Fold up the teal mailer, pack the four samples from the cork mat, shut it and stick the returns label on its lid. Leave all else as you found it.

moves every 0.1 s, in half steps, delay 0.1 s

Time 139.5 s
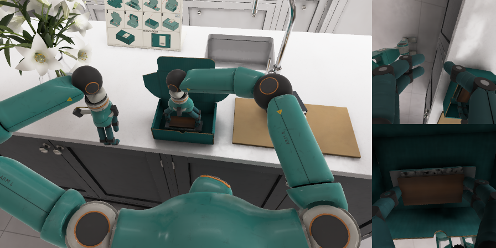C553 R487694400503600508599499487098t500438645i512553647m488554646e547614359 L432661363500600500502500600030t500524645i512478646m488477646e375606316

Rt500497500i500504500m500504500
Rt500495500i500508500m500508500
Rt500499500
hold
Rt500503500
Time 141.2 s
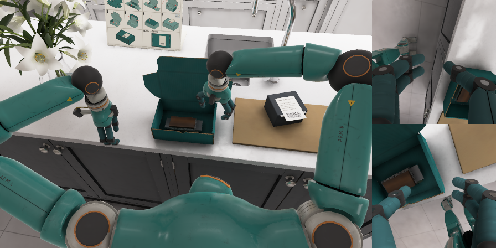C553 R522665387499599517584510447059t500457645i512533647m488533647e586587343 L432661364501600500502500600030t500524645i512478646m488477646e375606316

R600464460507536505500t500512500i500495500m500495500
R602464462505536505500t500512500
R594466465505534505500t500504500i500494499m500494499e579492429
R558480478503522504500t500502500i500499500m500498500
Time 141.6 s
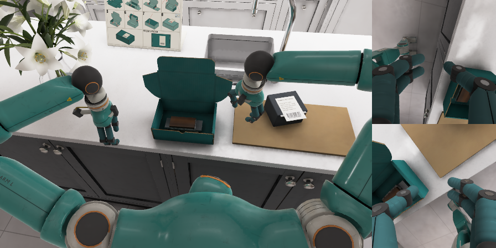C553 R543657379499598522566517427043t500469645i512528647m488528647e606585328 L432661363500600500502500600030t500524645i512478646m488477646e375606316

Rt500504499i500497499m500497499
R500504500t500512498i500493499m500493499
R498500502t500502500i500499500m500499500
Rt500499501i500502501m500502501
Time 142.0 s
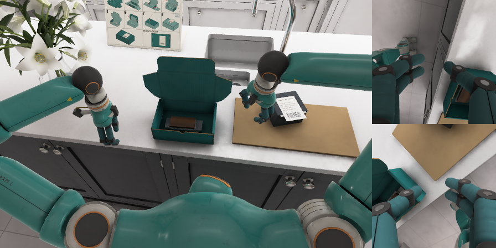C553 R545656378500598522563517425031t500475644i512523646m488523646e608584326 L432661364500600500502500600030t500524645i512478646m488477646e375606316

Rm500505501 B497504497
B493511492
B488519487
Ri500501500 B483525483
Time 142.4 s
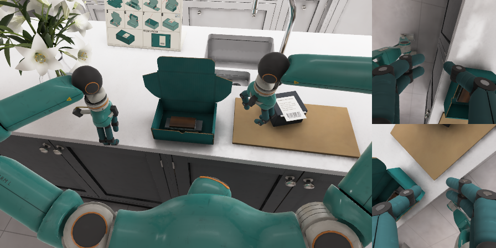C553 R544657374500598522562517423039t500471645i512527647m488528647e604584321 L430661363500600500504500600030t500524645i512478646m488477646e372606316

B480530480
B479532478
B480531478
B481529479
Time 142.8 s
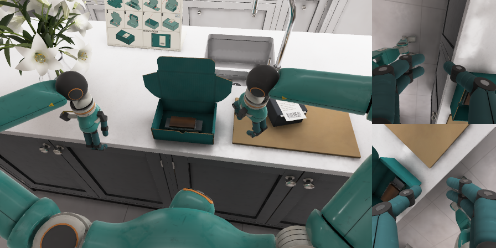C553 R536656363502598522557517420039t500471646i512528647m488528647e593584306 L421661358500600500511500599030t500524645i512478646m488477646e361606316

B484525482
B488519487
B493511493
hold
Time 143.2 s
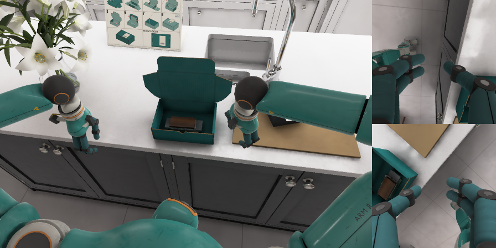C553 R530656356503598522554517417040t500471646i512528647m488528647e586584297 L415661356501600500515500599030t500524645i512478646m488477646e354606316

hold
hold
hold
hold
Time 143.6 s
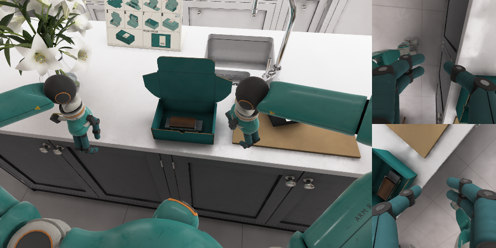C553 R531656356503598522553517417040t500471646i512528647m488528647e586584297 L417661357500600500515500599030t500524645i512478646m488477646e354606317

hold
hold
R495496525502500518500 L518498528512530498500
R487490550503498536500 L536494556524560495500
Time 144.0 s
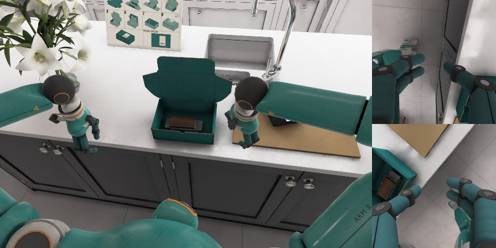C553 R530656358498597523553520417040t500471646i512528647m488528647e587586297 L417661359501600503523496597030t500524645i512478646m488477646e355606317

R486488558504498542500 L543494567527572492500
R484488561506498542500 L541494567529572492500
R484486559506498542500 L539494565529572494500
R483486557506500542500 L539494563529572494500e508506513
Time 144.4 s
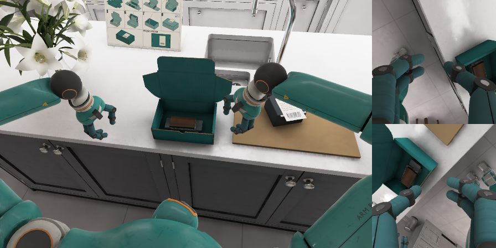C553 R525653371468591525544538419040t500471646i512528647m488528647e591593299 L426660374512597521569477568030t500524645i512478646m488477646e357608322

R484488559506500544500 L539494565529572492500e508508513
R484490559504498544500 L539494567529572492500e506514515
R488494558500502544500 L539498567529572494500e511522525
R492488558498506547500 L537494568529572494500e513520524
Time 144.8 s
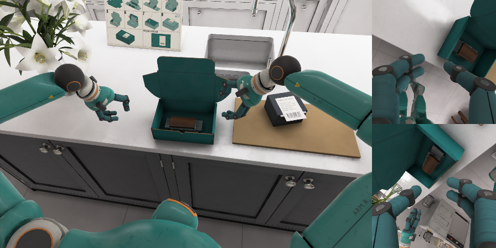C553 R521650384440576527529551419040t500471646i512528647m488528647e593603304 L436658389531591529592464516030t500524645i512477646m488477646e359610327

R499488551494510547500 L533490562528572496500
R504490542488512546500 L528488559528572500500
R507494537484514545500 L523488553529572508500
R511492535482514543500 L519482550530572514500
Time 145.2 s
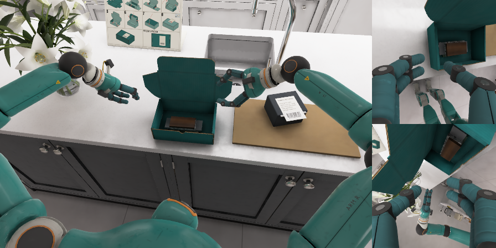C553 R521647394420554528503549413040t500471646i512528647m488528647e594614309 L442656402545586526585467459030t500524645i512478646m488477646e365615334

R512492533480514543500 L514478545529570518500
R510492533480514543500 L510478541527568521500
R510492533480516543500 L509476539529570520500
R510492531479516541500 L509476539529570520500
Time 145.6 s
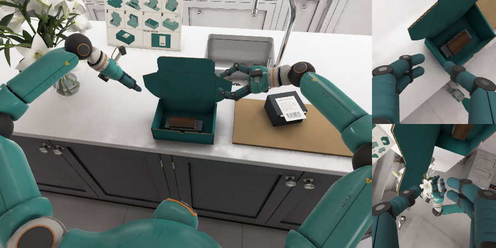C553 R523645402410531530480532407040t500471646i512528647m488528647e594624312 L444651411545587519554491417030t500524645i512477646m488477646e375616342

R512494531479514541500 L510476541529570522500
R510494533480514543500 L512476541529568522500
R510494533480516543500 L512476541529568522500
R508492529481516539500e499530504 L509478537527564521500
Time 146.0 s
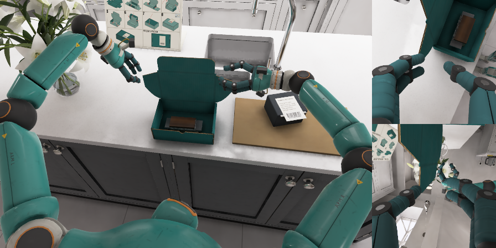C553 R525643409408508538463507407040t500471646i512528647m488528647e593633314 L446645420539591516505515401030t500524645i512477646m488477646e389615349

R506494517489510524500 L505486522518540512500
L501496506507514505500
R498500500500500502500 L498500500
L500500500500500500500
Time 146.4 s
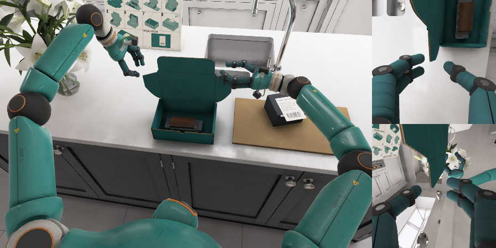C553 R526642412409500541459498409040t500471646i512528647m488528647e593635314 L447643423536592516486522404030t500524645i512478646m488477646e395614351

hold
hold
R479498509500496500500
R456498518502492500500
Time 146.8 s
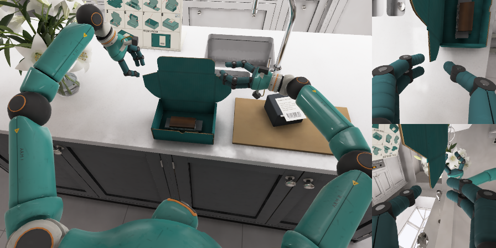C553 R525642412409500540460498409040t500471646i512528647m488528647e592636316 L447643423537592516486522404030t500524645i512478646m488477646e395614351

R444502522502490500500 L498502500
R450502521502492500500t500504500i500495500m500496500
R471500512502494500500t500505500i500494500m500495500 L500500500
Rt500505500m500495500
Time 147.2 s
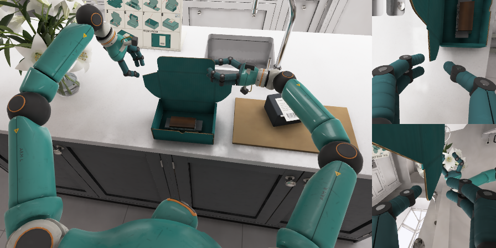C553 R514642416406500534466500406034t500474646i512525647m488526647e584637323 L447644423537592516486522404030t500524645i512477646m488477646e395614351

R500500498502498500500t500505500i500494500m500495500
Rt500505500i500494500m500495500
R500500500500498500500t500505500i500494500m500495500
R500500498500496500500t500505500i500494500m500495500
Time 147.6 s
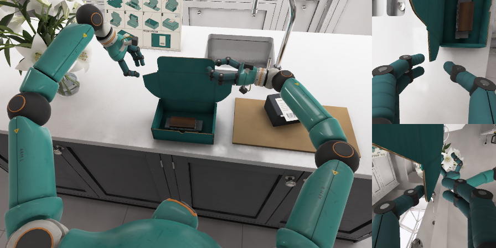C553 R515642416406499533467501406023t500479645i512518647m488520647e583637323 L447643423537592516486522404030t500524645i512477646m488477646e395614351

R500500498502496498500t500505500i500494500m500495500
R500500498t500505500i500494500m500495500
R500500498502498500500t500505500i500494500m500495500
Rt500505500i500494500m500495500
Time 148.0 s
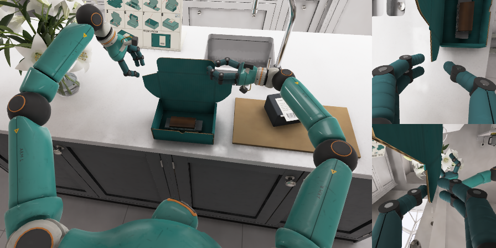C553 R514642415405500531469502405011t500485646i512512647m488515647e582637324 L447643423537592516486522404030t500524645i512478646m488477646e395614351

R500500498500496500500t500505500i500494500m500495500
Rt500505500i500494500m500495500
R500500498502498500500t500506500m500495500
R499500496506496499500t500501500i500498500m500495500
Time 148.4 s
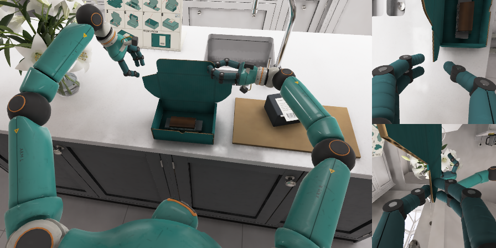C553 R514642415404500529471503404002t500489646i512507648m488509647e582637324 L447643423537592516486522404030t500524645i512477646m488477646e395614351

R498502486527492494500t500502499i500497499m500499500
R495504478549488487500t500514493i500487494m500491496
R495506474559486486500t500527484i500478488m500482490
R496508472561486486500t500534477i500471482m500476485
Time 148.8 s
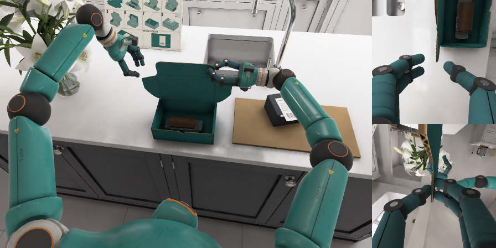C553 R514642411402499521480534408000t500491645i512507648m488504645e581640325 L447643423537592516486522404030t500524645i512478646m488477646e395614351

R497510474561490486500i500470482m500479487
R497510476561494488500i500469481m500480488
R499514478563498489500e518512485
R499516478565500489500m500481489
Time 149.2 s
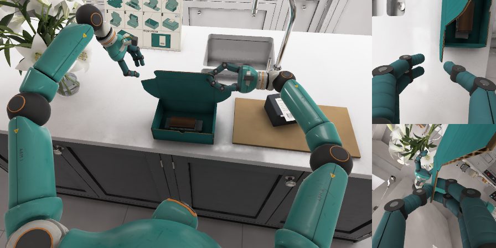C553 R513644405401499515490573432000t500492645i512508648m488503645e583643323 L447643423537592516486522404030t500524645i512478646m488477646e395614351

R499516478565500489500
R499516480563500489500
R500518482563502489500
R500520482565500491500
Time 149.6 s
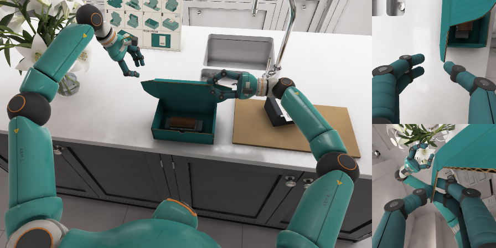C553 R512648400401500515496596473000t500492645i512508648m488503645e587647319 L447643423537592516486522404030t500524645i512478646m488477646e395614351

R500520484565500491500
R498520486565500489500
R498520488565500489500
R501520494563500491500t500532479i500467480e499524494
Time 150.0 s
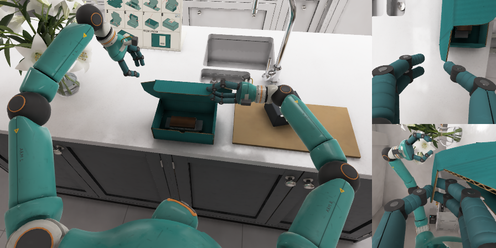C553 R512652397401500515504598521000t500492645i512508648m488503645e589654316 L447643423537592516486522404030t500524645i512478646m488477646e395614351

R502520498563500491500
R502520500561500490500
R500512500538500495500
R500504500514498498500
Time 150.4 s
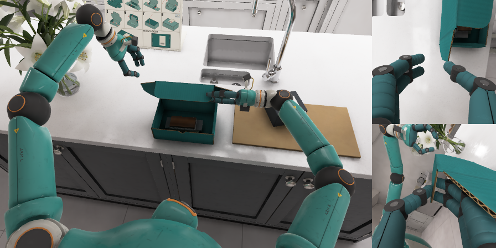C553 R512656397401500515509582557000t500492645i512507648m488503645e588658316 L447643423537592516486522404030t500524645i512478646m488477646e395614351

hold
hold
hold
R503490506471500506500
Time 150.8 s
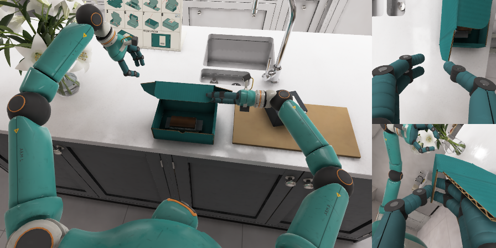C553 R512656397401500515509581558000t500492645i512507648m488503645e587658316 L447643423537592516486522404030t500524645i512478646m488477646e395614351

R504482514439500510500i500467479m500482490
R502478518429500512500
R502478518427498512500
R502478518427498512500
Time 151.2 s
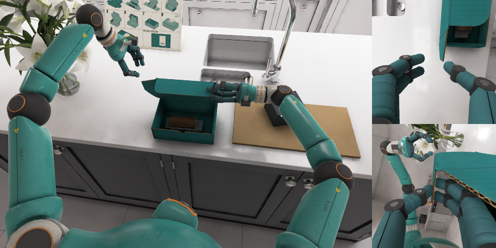C553 R512652401401500514501599511000t500492645i512507647m488504645e586653319 L447643423537592516486522404030t500524645i512478646m488477646e395614351

R502478518427500512500e492464515
R502478518427500512500
R502480516431500511500t500525486i500476487m500484492
R502488512455500508500t500509496i500491496m500494497
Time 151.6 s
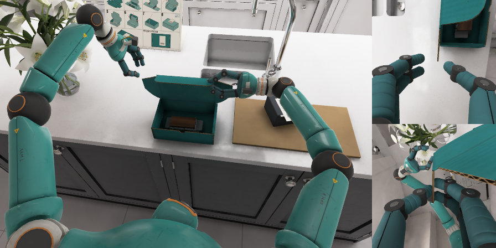C553 R513647404401500514493590457000t500492645i512506647m488505645e583646322 L447643423537592516486522404030t500524645i512477646m488477646e395614351

R501494508478500503500t500499500i500501500m500501500
R501496506488500502500t500498500i500502500m500502500
R499496506490500501500t500497500i500504500m500503500
R499498506490500501500t500497500i500504500m500504500
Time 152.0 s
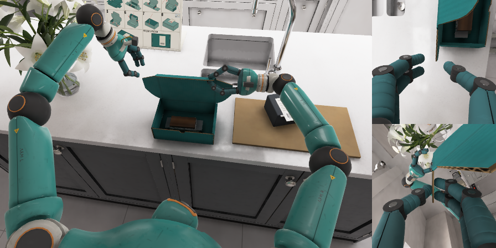C553 R513646406401500514492584446002t500489645i512508647m488507646e582644324 L447643423537592516486522404030t500524645i512477646m488477646e395614351

R504498503490500501500t500487499i500514499m500513500
R534498497t500486500i500514500m500514501
R561498492502500498500t500490500m500512501
R561498488524502485500i500506500
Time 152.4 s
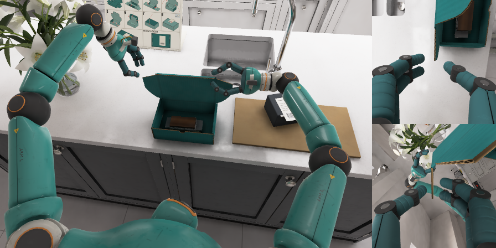C553 R520645406401500514492582443027t500476645i512521647m488520646e583644323 L447643423537592516486522404030t500524645i512477646m488477646e395614351

R543494490547506472500
R525490493560506464500
R513490494565506459500m500501500
R509490495567506459500e537466463
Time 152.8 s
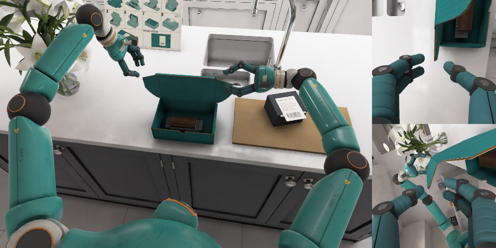C553 R527644404404517522513597481030t500475645i512523647m488522647e591639317 L447643423537592516486522404030t500524645i512478646m488477646e395614351

R509490493567508459500 Le498494498
R507492493567506457500
R505492495567504457500
R506492497565500457500
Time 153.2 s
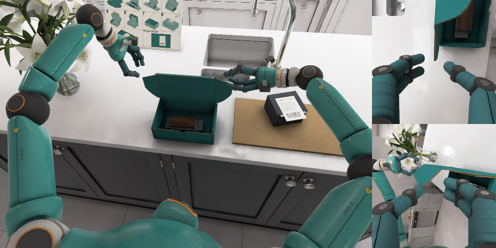C553 R528643403413531539543585529030t500475645i512523647m488523647e598633309 L447643423537592516486522404030t500524645i512478646m488477646e394613351

R508496497563496455500
R508494499560490450500
R506496501553484446500
R507498505543476442500
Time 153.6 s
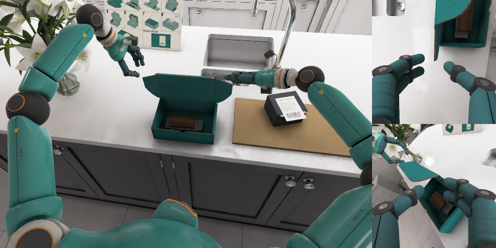C553 R530642403423540549563543564030t500475645i512523647m488523647e601630305 L447643423537592516486522404030t500524645i512478646m488477646e394613351

R505502507532470439500
R506502511522464437500e463458537
R504504512513462434500
R502502512511462432500
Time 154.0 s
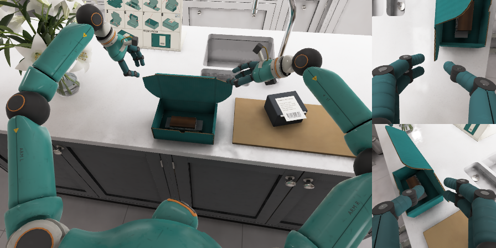C553 R532643405436565541553499585030t500475645i512523647m488523647e593622313 L447643423537592516486522404030t500524645i512477646m488477646e395613350

R502508512507462430500
R502506512507462430500
R501504510508464436500
R501502506505478461500
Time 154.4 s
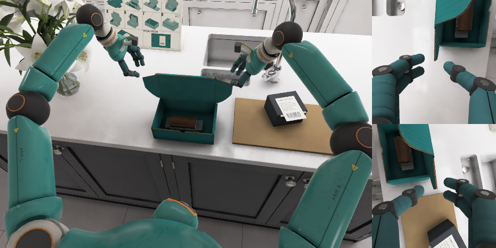C553 R533645408465588531519474595030t500475645i512523647m488523647e580613322 L447643423537592516486522404030t500524645i512478646m488477646e395613350

R500500502500492486500
hold
hold
R493520505 L508520501502500500500
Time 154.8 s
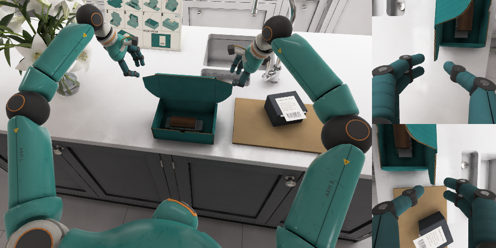C553 R533645408470590530514473595030t500475645i512523647m488523647e577612323 L447643423537592516486522404030t500524645i512478646m488477646e395613350

R485540512 L514542500504500499500
R482552517 L516552500
R484548516498500500500 L518548502502500500500
R483548512 L520548501504500499500
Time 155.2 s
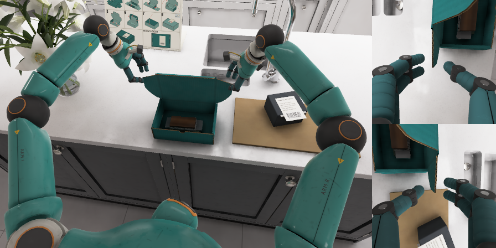C553 R530654411470591530514473595030t500475645i512523647m488523647e576616326 L450653424537591518486524404030t500524645i512478646m488477646e393618351

R485544512t500504500i500495500m500496500 L518546500t500496500i500503500m500503500
R489526508t500505500m500495500 L510528499502500498500i500504500m500504500
Ri500495500m500495500 L504508499t500495500m500504500
Rt500505500i500494500m500495500 Lt500495500i500504500m500504500
